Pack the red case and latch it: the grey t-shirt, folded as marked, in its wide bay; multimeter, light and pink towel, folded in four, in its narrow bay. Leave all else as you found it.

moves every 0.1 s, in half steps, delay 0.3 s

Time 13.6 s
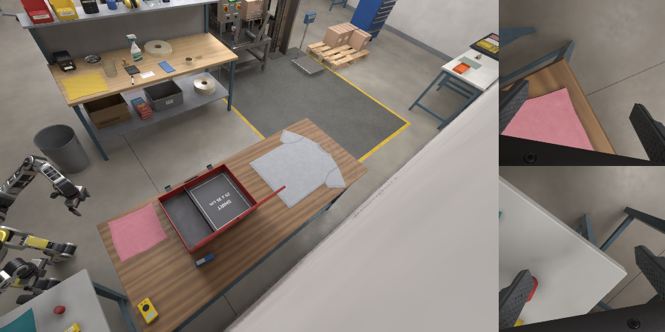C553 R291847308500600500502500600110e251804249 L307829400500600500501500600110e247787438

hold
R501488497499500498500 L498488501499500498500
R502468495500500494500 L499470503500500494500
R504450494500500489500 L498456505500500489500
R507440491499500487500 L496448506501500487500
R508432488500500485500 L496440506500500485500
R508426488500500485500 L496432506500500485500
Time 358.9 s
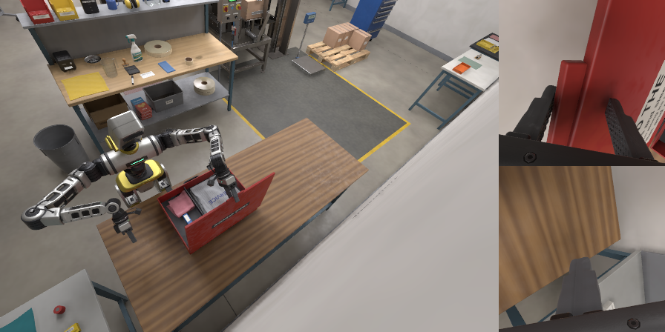C553 R397807345540577449547436440000e307760352 L518753385545569444457572554054e482741481

L483498522
L481500523
L481500523501500502497
L483502522
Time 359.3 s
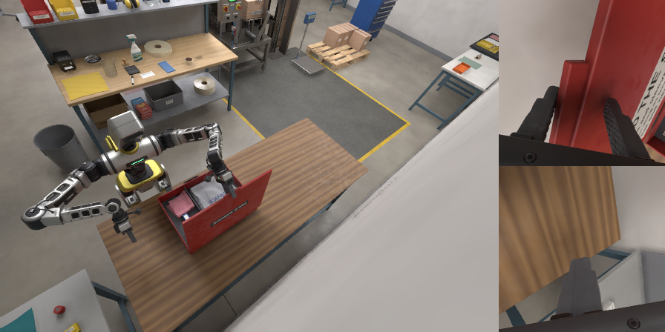C553 R398807345540577449547436440000e307760352 L514752389545569443457572554049e482741487

L487504516
L494502507
hold
hold
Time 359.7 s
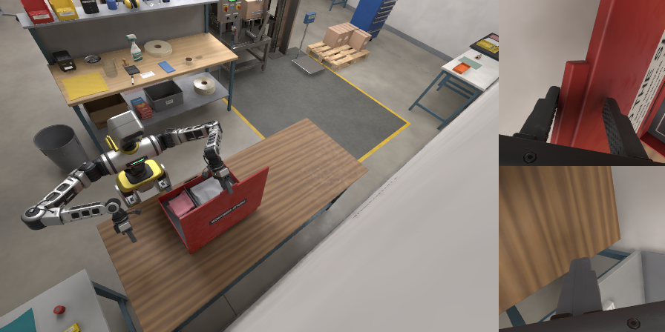C553 R397807345540577449547436440000e307760352 L510752394545569444457572554047e483742492

hold
hold
L491502515
L481504527500500500497
L475504534
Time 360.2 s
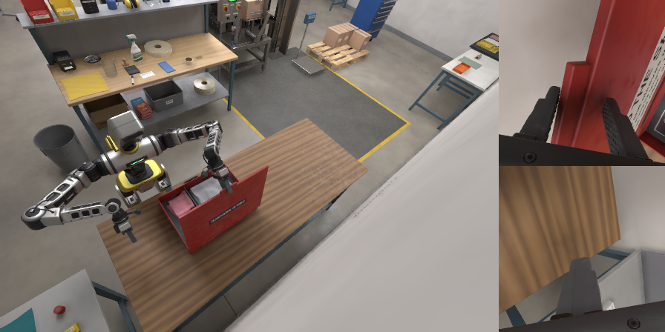C553 R397807345540577449547436440000e307760352 L510753395544570444457572554047e483742493

L475506534e498502533
L476506531
L476508531500500500497
L474510532
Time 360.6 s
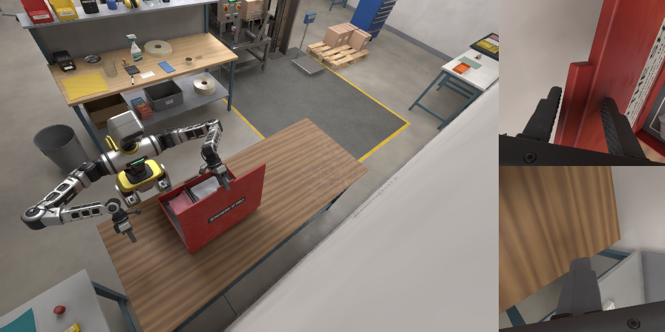C553 R397807345540577449547436440000e307760352 L506753400545570444457572554044e483743497

L474510532
L474510532
L475512534500500500497
L475514534
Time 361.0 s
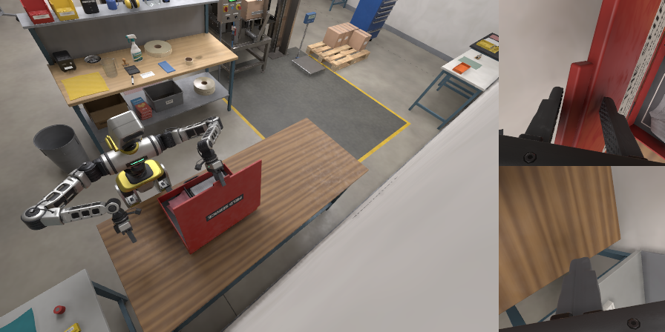C553 R398807345540577449547436440000e307760352 L500755407545569444457572554041e483745504

L475514534
L474516532
L474516532500500500497
L472518533
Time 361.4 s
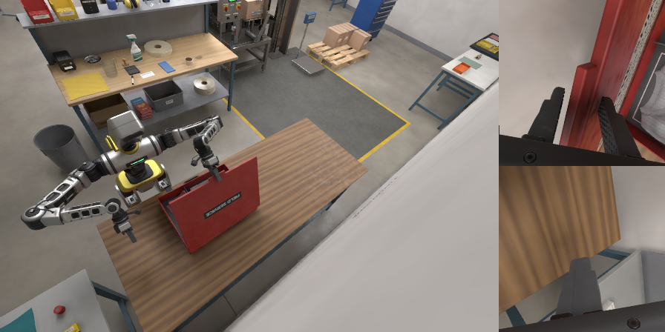C553 R397807345540577449547436440000e307760352 L495758414545569443457572554038e483748511

L473520535
L475522534
L475522534501500502497
L475524534
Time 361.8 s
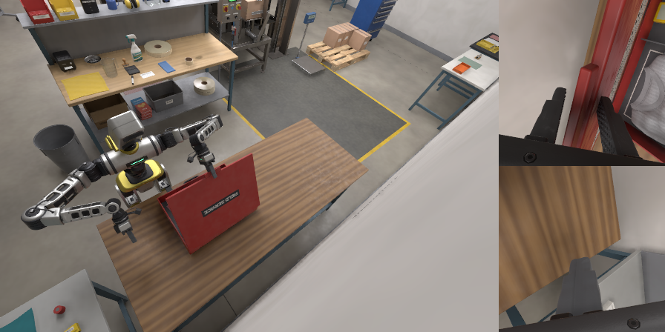C553 R398807345540577449547436440000e307760352 L489761422545569443457573554035e482752517

L476522531
L486514519
L495504504
hold
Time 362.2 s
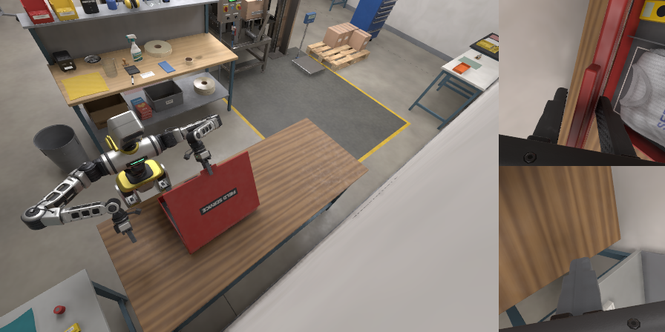C553 R397807345540577449547436440000e307760352 L483766428545569443457572554032e480757523

hold
hold
B499500500
L501500497
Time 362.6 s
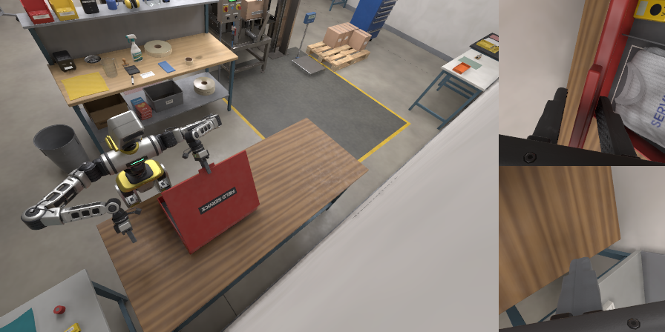C553 R398807345540577449547436440000e307760352 L481768432545570444457572554032e480758525

L503500497 B498500500
L504500494 B497500500
L506500493 B496500500
L506500493 B496500500
L507500491e499490496 B495500500
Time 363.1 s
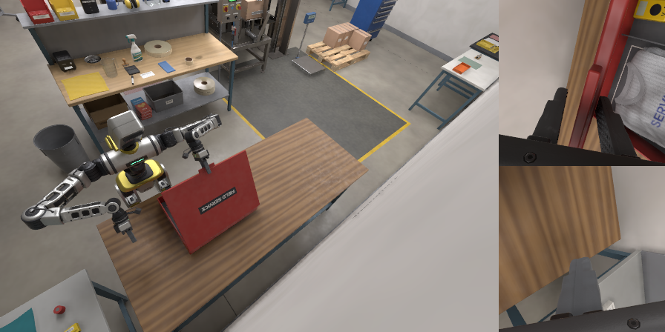C553 R397807345540577449547436440000e307760352 L481768432544570443457572554032e480758525

L507500491 B494500500
L509498490499500498500 B493500500
L510500487 B493500500
L510500487 B492500500
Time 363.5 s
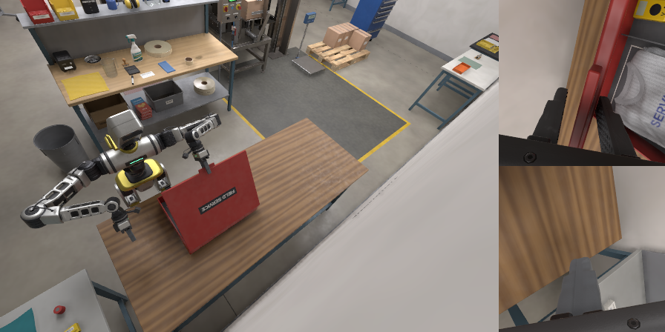C553 R396807347540577449547436440000e305760354 L481768432544570444456572555032e479757526

L512500487 B491500500
L511500485 B490500500
L513500484 B490500500
L513500484 B490500500
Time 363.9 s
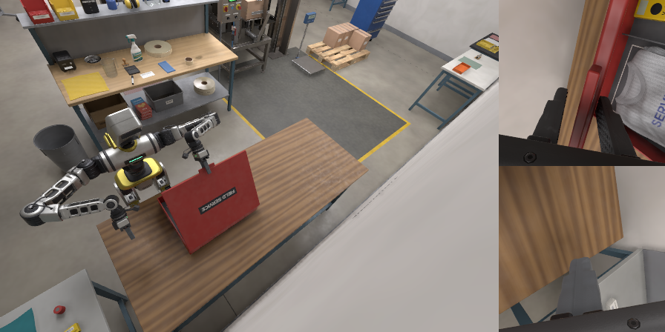C553 R394807349540577449547436440000e303760356 L481768432545569444457572554032e477756527

L514500481 B489500500
L516500481 B488500500
L516498481 B487500500
L516498481 B487500500
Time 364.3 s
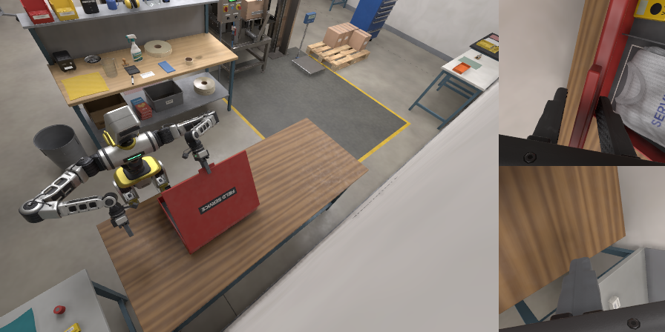C553 R392807352540577449547436440000e301760360 L481768432545569444457572554032e475755528

L517500478 B486500501
L517500478 B486500501
L517500478 B486500500
L519498477 B485500500
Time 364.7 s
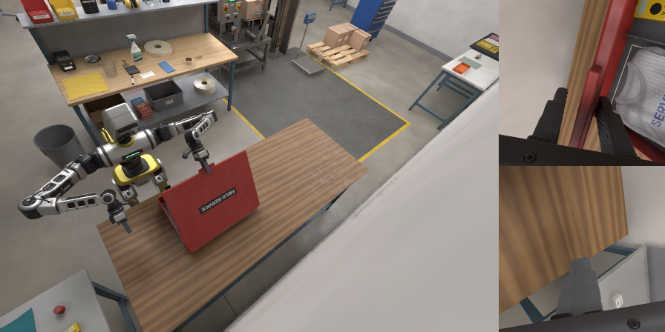C553 R388807357540577449547436440000e297760364 L481768432545569444457572554032e473753529

L520500475 B484500500
L518500475 B484500500
L518500475e500486485 B484500500
L520498475 B484500500
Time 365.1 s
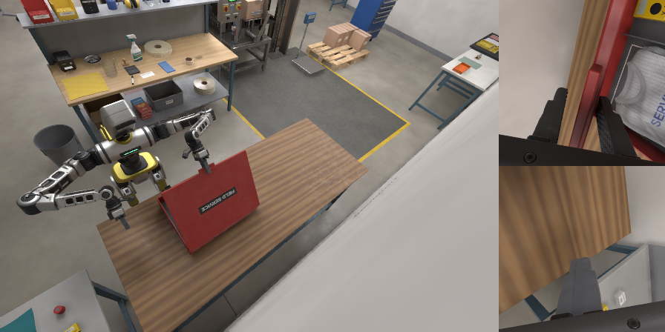C553 R384807362540577449547436440000e293760369 L481768432545569444457572554032e469752530

L520498475 B484500500
L522500474 B484500500
L522500474 B483500500
L522500474 B483500500
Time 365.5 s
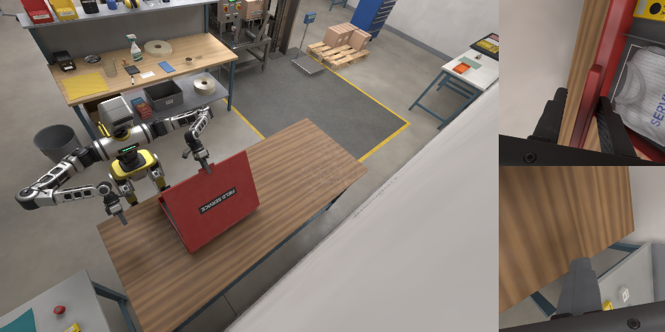C553 R379807368540576449547436440000e289760374 L480768432545569444457572554032e465750532

L520500475 B483500500
L522500474 B483500500
L521498472 B483500500
L522498474 B483500500
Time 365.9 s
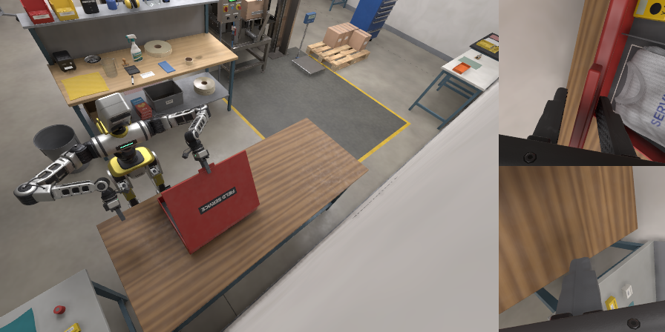C553 R375807374540577449547436440000e284760380 L481768432545569444457572554032e461749533

L520498475 B483500500
L520500475 B483500500
L519500473 B483500500
L519500473 B483500500
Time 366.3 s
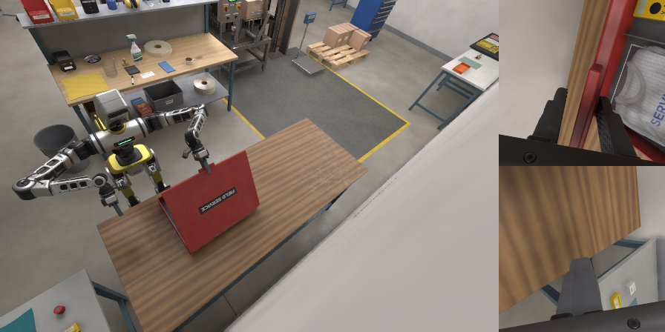C553 R370807379540577449547436440000e279760386 L481768432545570444457572554032e457748533

L520498475 B483500500
L520498475 B484500500
L520498475 B484500500
L520500475 B484500500
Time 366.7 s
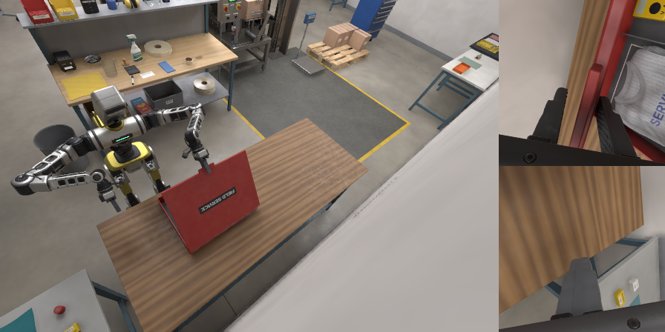C553 R365807385540576449547436440000e275760392 L480768432545569444457572554032e453747533

L519500477 B485500500
L517500478 B485500500
L519500477e495492476 B485500500
L517500478 B486500500
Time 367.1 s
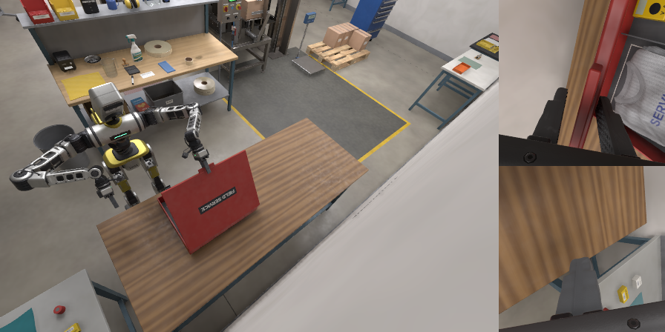C553 R361807390540577449547436440000e270760398 L480768432545569444457572554032e448747533

L517498478 B487500500
L517500478 B487500500
L516500481 B487500500
L514500481 B488500500
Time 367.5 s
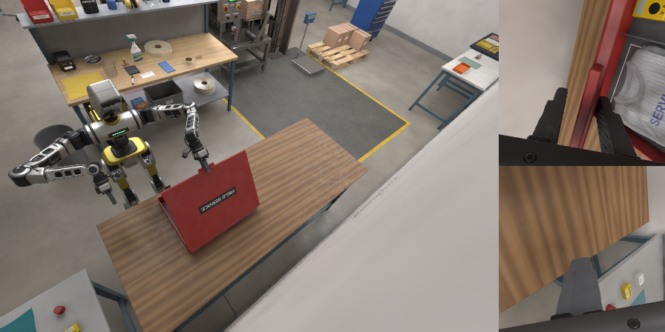C553 R357807396540576449547436440000e266760403 L480768433545569444457572554032e443746533

L514498481 B489500500
L515498483 B489500500
L513500484 B490500500
L512500487 B491500500
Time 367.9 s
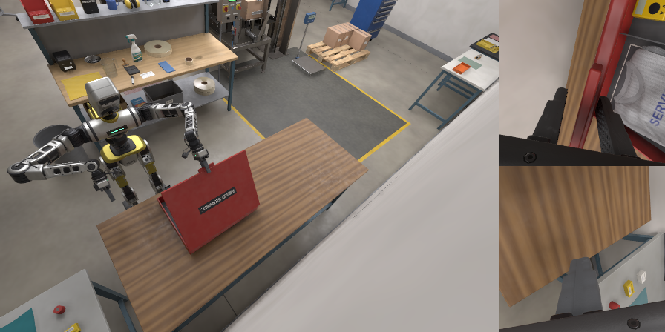C553 R353807400540576449547436440000e263760407 L480768433545570444457572554032e438746532

L510500487 B491500500
L510500487 B491500500
L508500488 B492500500
L508500488 B494500500
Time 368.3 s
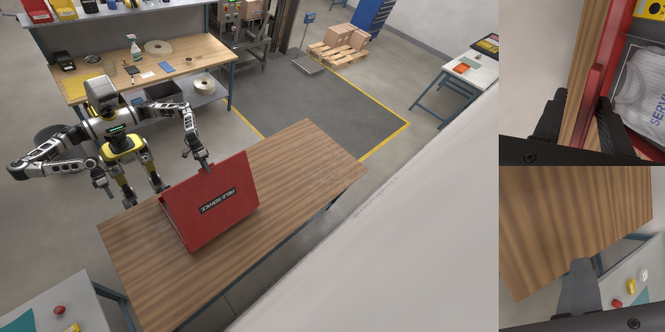C553 R350807404540576449547436440000e260760411 L480768433545569444457572554032e435747531

L507500491 B495500500
L507500491 B495500500
L505500491 B495500500
L504500494 B496500500
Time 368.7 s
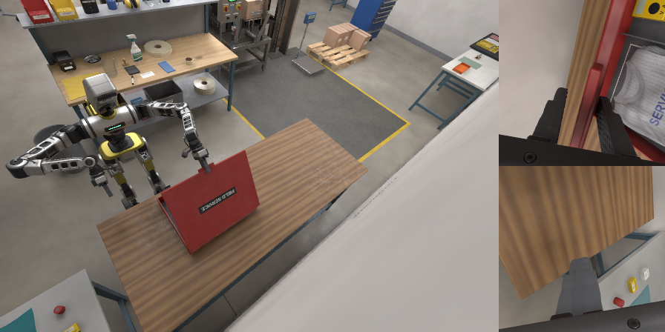C553 R348807407540576449547436440000e258760413 L480768433545569444457572554032e432747530

L504498494 B497500500
hold
hold
L502500499
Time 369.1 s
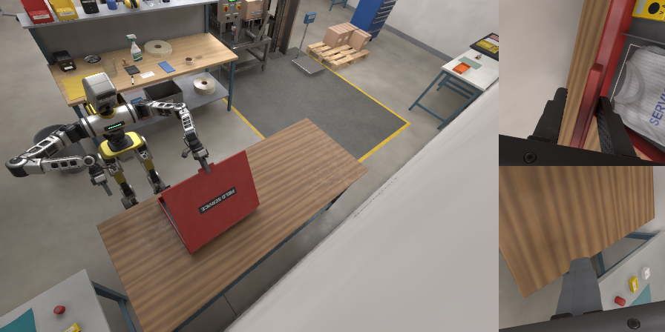C553 R347807408540576449547436440000e256760415 L480768433545569444457572554032e430748529

hold
hold
L498502501
L493508509
L485514517
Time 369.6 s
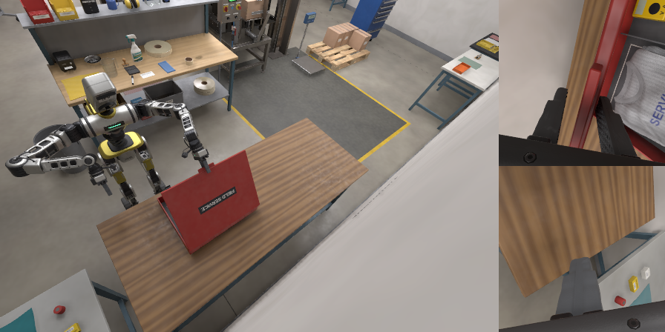C553 R347807408540577449547436440000e256760415 L480768433545569444457572554032e429748529

L483516522
L483516522
L481518523
L481518523
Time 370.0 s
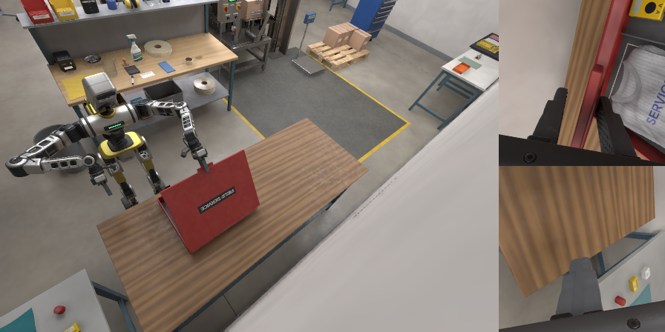C553 R347807408540577449547436440000e256760415 L478770436545569444457572554032e430748532

L481520523
L481520523
L481522523
L483524522
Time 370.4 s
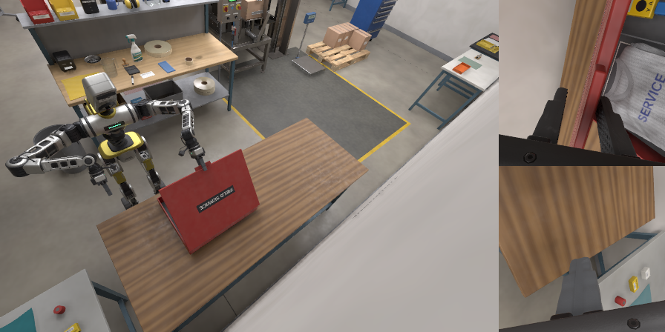C553 R347807408540577449547436440000e256760415 L474774441545569443457572554032e433749540

L483524522
L481524523
L481526523
L481528523
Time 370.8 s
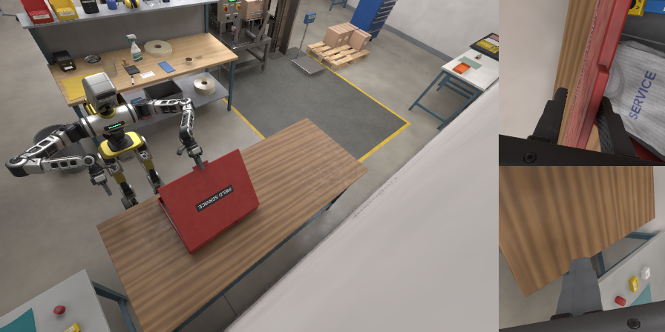C553 R347807408540577449547436440000e256760415 L470780446545569444457572554032e435751547

L483528522
L483530522
L483530522
L483530522501500502503
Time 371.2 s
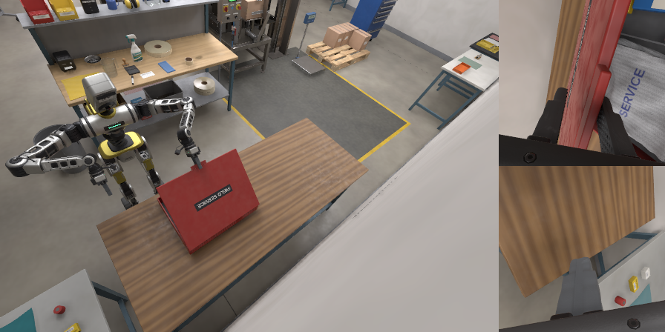C553 R347807408540577449547436440000e256760415 L465786451545569444457572554032e436753553

L484532519
L484534519
L484536519e500506522
L485536521
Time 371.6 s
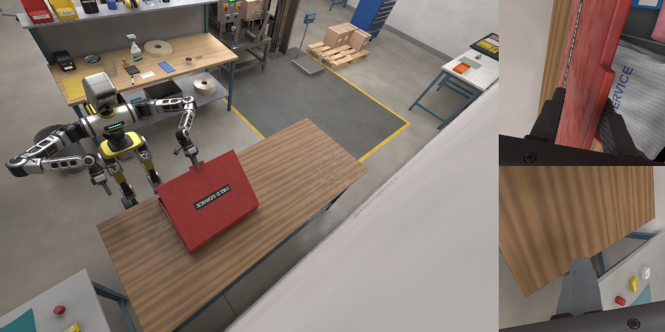C553 R347807408540577449547436440000e256760415 L462793455545570444457572554035e436756558

L484536519
L486536519
L491520510
L497506503
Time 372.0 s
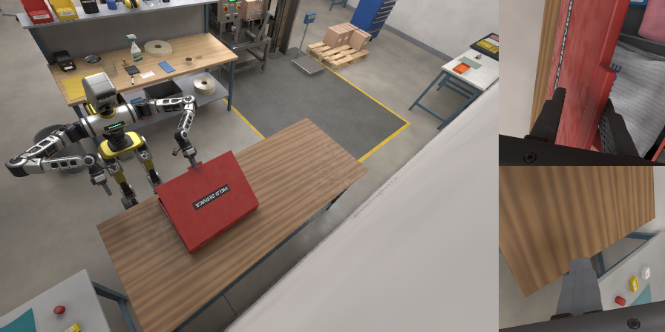C553 R347807408540577449547436440000e256760415 L458801460545570444457572554035e437758562

hold
L500500500
hold
R500502500
R500508500e500508500 L500498500e498504501
R500514500e500516500 Le499510503
R500518500e500520500 Le498514501
